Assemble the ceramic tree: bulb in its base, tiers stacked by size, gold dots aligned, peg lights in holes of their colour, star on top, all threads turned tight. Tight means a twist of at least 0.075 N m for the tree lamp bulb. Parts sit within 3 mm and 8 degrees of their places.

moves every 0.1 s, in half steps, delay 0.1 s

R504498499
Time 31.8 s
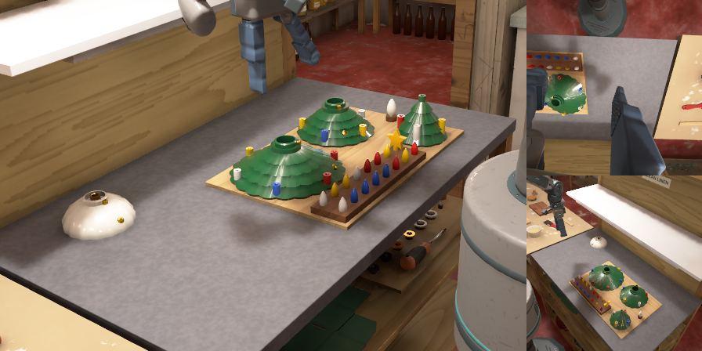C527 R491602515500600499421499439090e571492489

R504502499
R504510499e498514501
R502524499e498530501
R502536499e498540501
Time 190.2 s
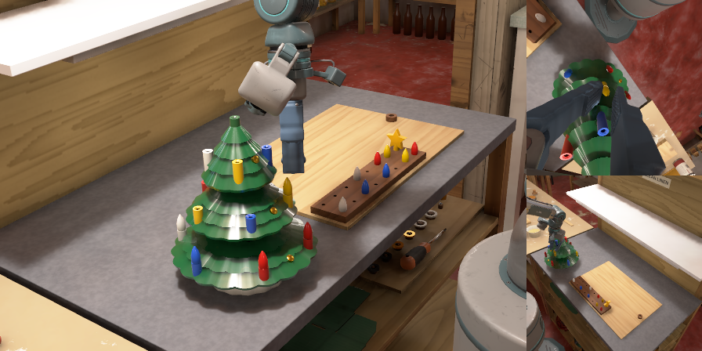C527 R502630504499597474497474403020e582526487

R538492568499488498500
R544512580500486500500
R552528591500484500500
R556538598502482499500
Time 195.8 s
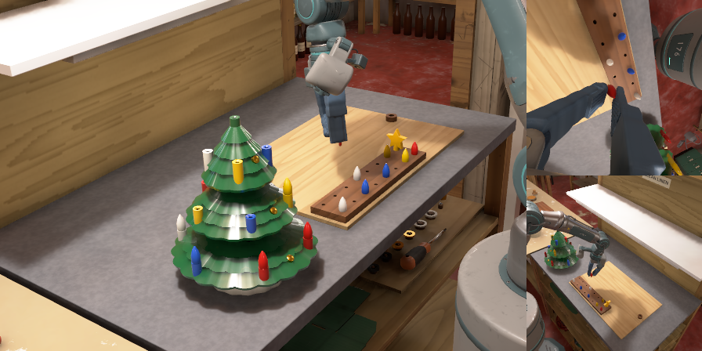C527 R523649569507597476524475406013e570538520

R412450433499526503500
R412450433501526504500
R412454433501526504500
R410456432499526504500
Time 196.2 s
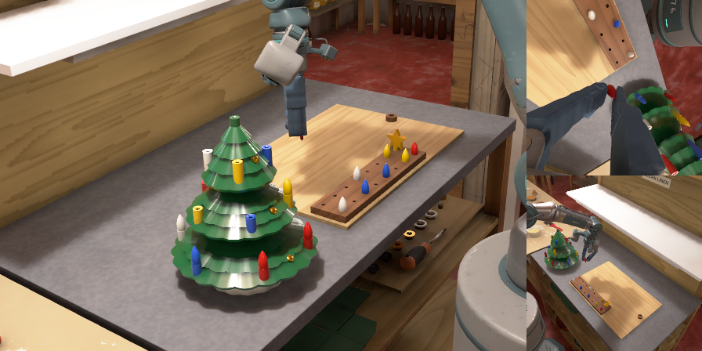C527 R501637552500597476503476403013e566535510

R411460431499528503500
R412464427499528503500
R415472422499528503500
R417482417498528501500
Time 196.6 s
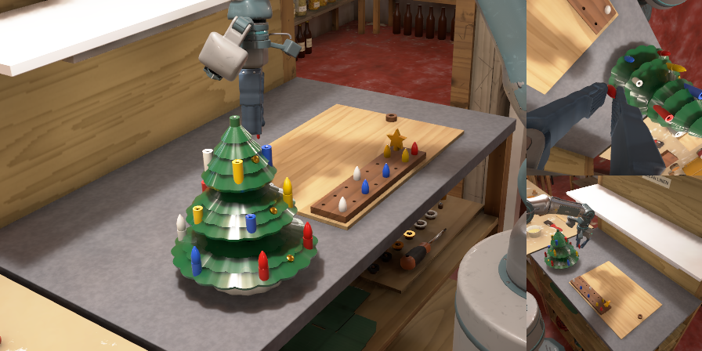C527 R484630539495597476486476404013e563535505

R421490416498528501500
R430502423498524501500
R444512436496520501500
R463522457497514503500
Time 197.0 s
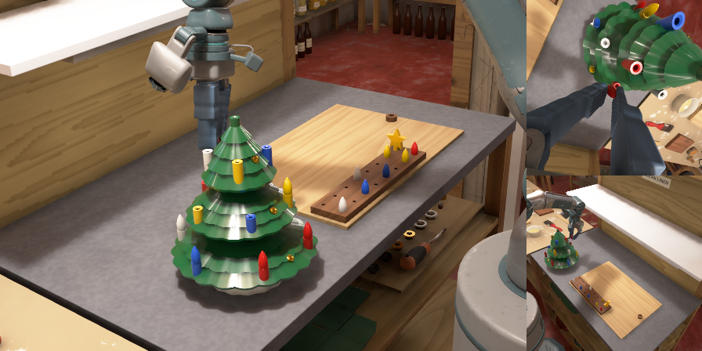C527 R467629521492597477468475409013e556537500

R483526478499508503500
R497518490
R501506497
hold
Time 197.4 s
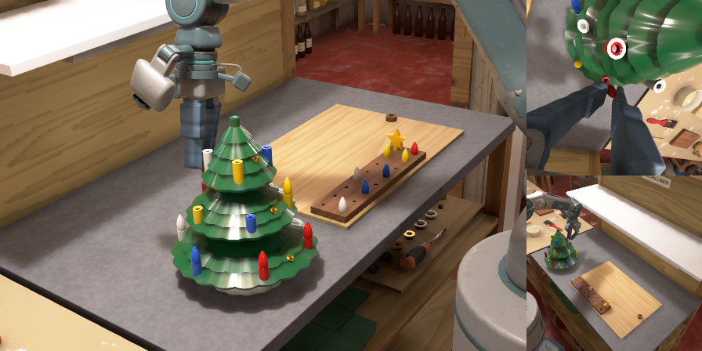C527 R463634517490597476463474411013e552538499

hold
R502498499
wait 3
R504496501
R505496503
hold
hold
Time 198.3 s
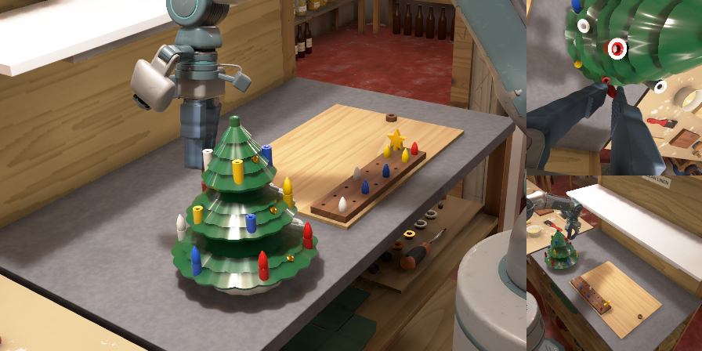C527 R463634517490597476463474411013e552538499

hold
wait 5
R506506500
R506514500
R506518500
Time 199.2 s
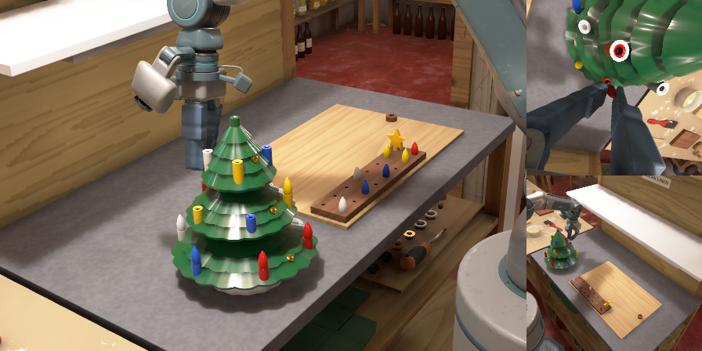C527 R464636517490597476463474411013e552539499

R504518501
R504516501
R504514501
hold
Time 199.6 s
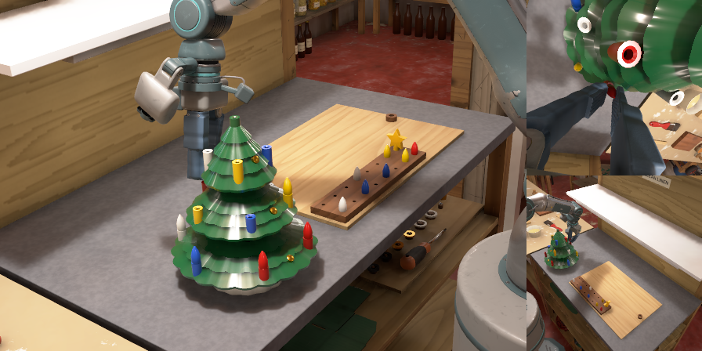C527 R464640518490597476463474411013e551539500

R504500499
R504498499
hold
R504498499500500500510
R504498499500500500507
hold
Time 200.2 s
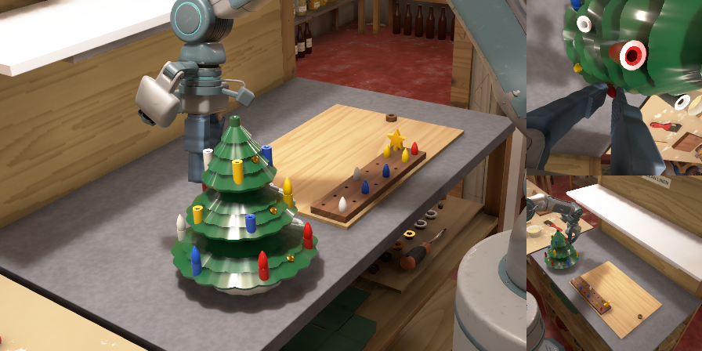C527 R464641517490597476463474411013e551539500

hold
R502494499
R502486499
R501476497
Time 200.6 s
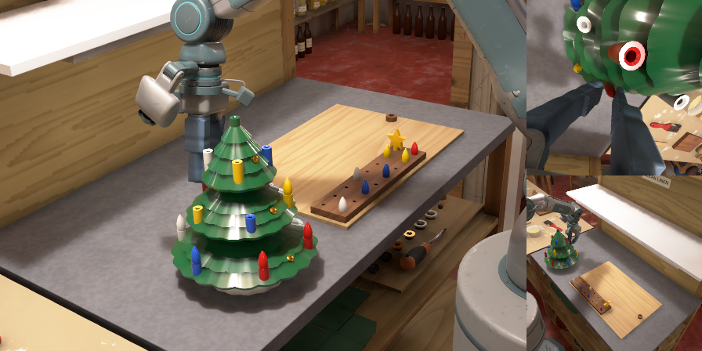C527 R464640517490597476463474411020e551539499

R504458499
R507446502
R519446515500496500500
R535456531500488500500
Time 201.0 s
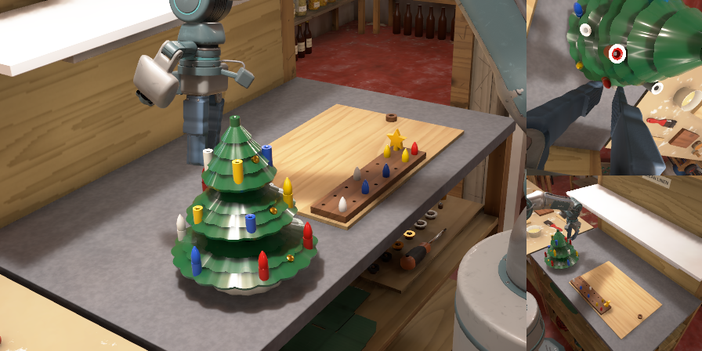C527 R465631518490597476464474410020e554538498

R556470552500480500500
R574484569500476500500
R585496578499472498500
R590504581499468498500
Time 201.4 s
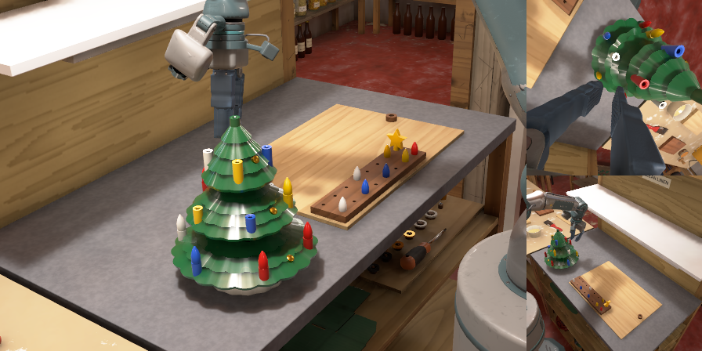C527 R480626532494597475481474405020e562535502

R592514580499468498500
R594520579499468498500
R594526579501468497500
R593532578501470497500
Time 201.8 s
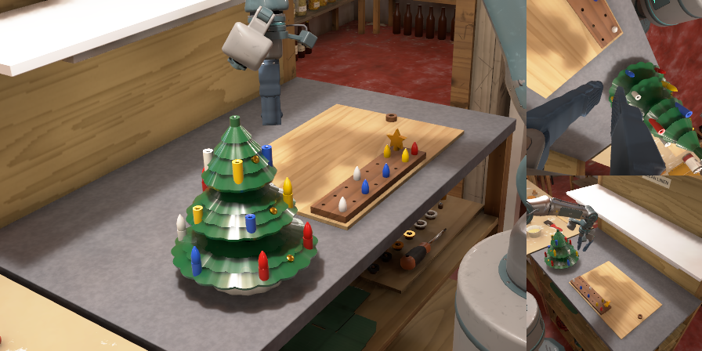C527 R497630548499596473501473404020e566534507

R593534576502470499500
R592538574502470499500
R592540572501470497500
R592542572501470497500
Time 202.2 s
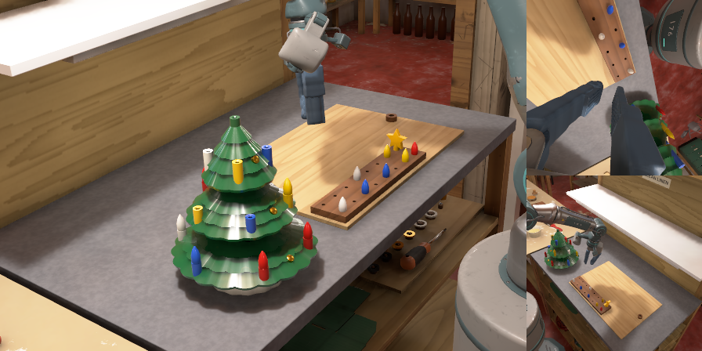C527 R517638564505597474523474406020e570535514

R590544572501470497500
R590546572501470497500
R587548571501470497500
R586550567502472499500
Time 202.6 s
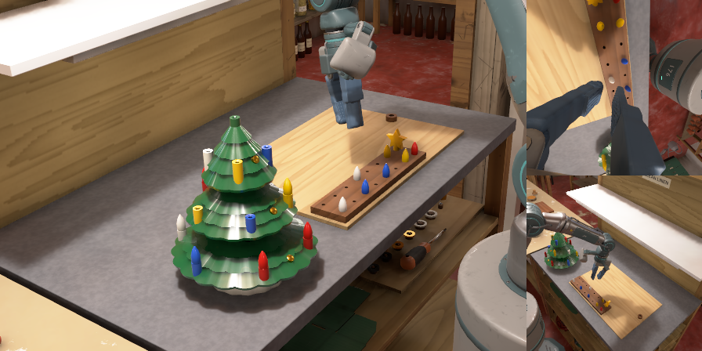C527 R536648580511596476543474414020e572539523

R575552560502474499500
R562550550501478497500
R539546532503486497500
R522536516504492499500
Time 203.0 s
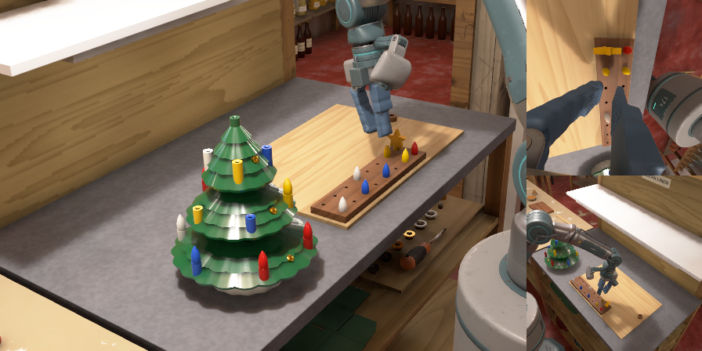C527 R552659593515596478557473422020e575544533

R510520505
R502508499
R499500498
hold
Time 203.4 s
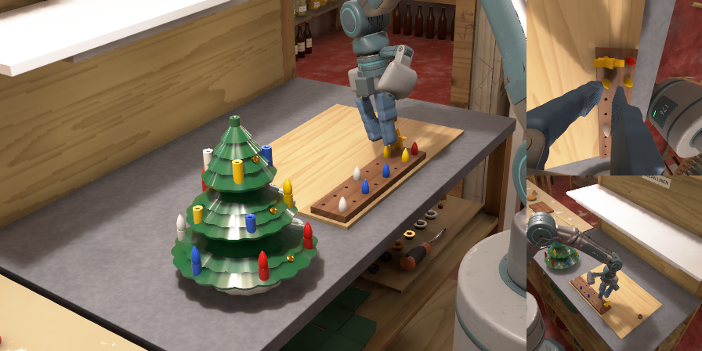C527 R553663594516597479559474423020e575546536

hold
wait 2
R497498497
R496498495
hold
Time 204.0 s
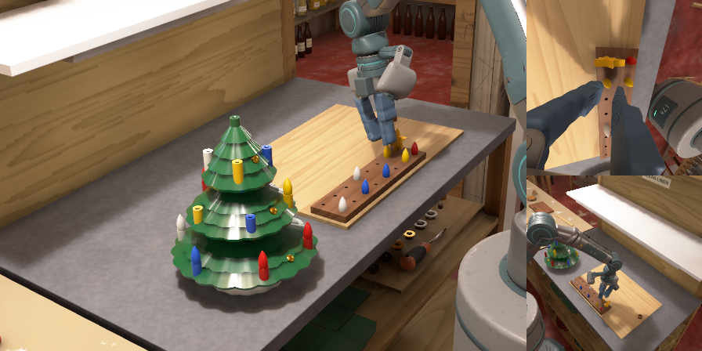C527 R553664594516597480559474423020e575546536

hold
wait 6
R501504497
R503514495
R503524495
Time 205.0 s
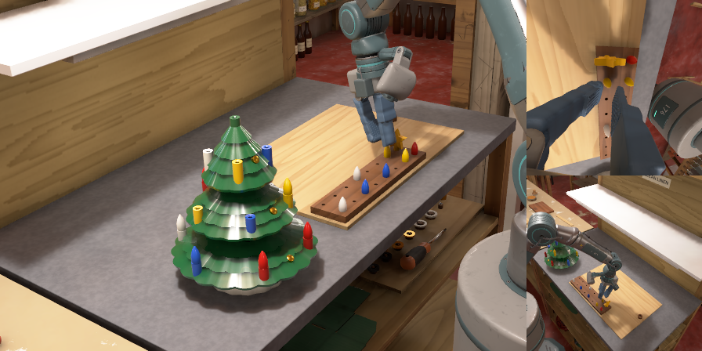C527 R553665594516597480559474423020e575546537

R503528497
R501526497
R499520498
R498510501
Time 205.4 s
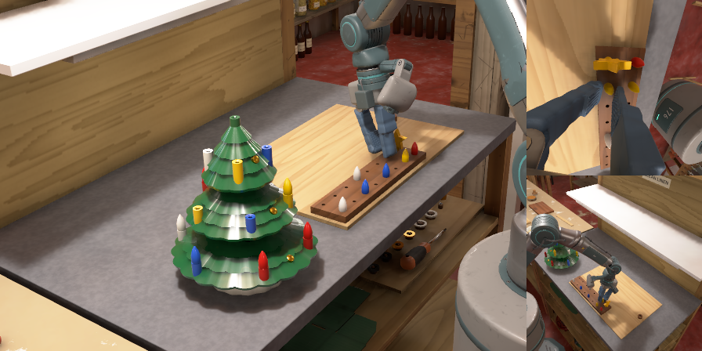C527 R553671594516597480559474423020e574548539

R498502501500500500490
hold
hold
hold
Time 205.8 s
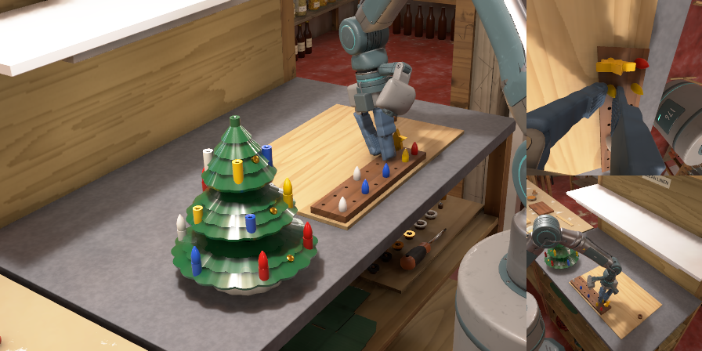C527 R553672594516597479559474423013e573549540

hold
R501488497500500500497
R499476496500500500497
R496468493500500500497
R489464485500500500506
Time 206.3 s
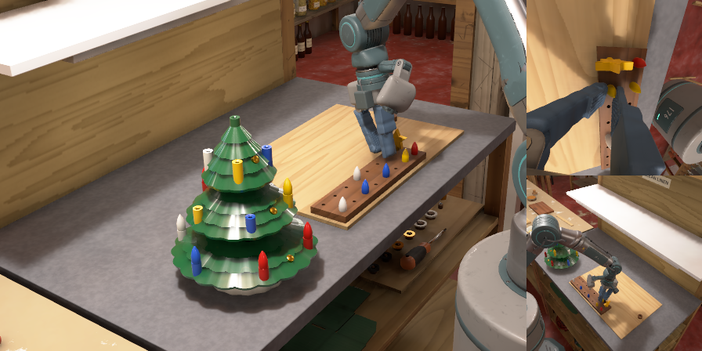C527 R553669594516597479559474423013e574547538

R476456470500498500500
R460446454
R447434439500498500500
R440428429500498500500
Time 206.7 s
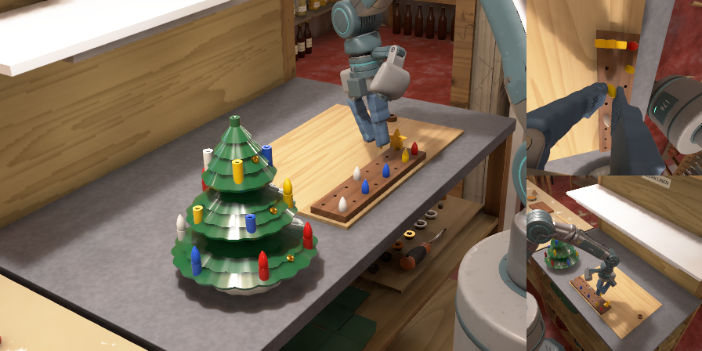C527 R548660588516597480559474424013e573543531

R436426424500496500500
R436428424498496501500
R434428424
R430428425498498501500
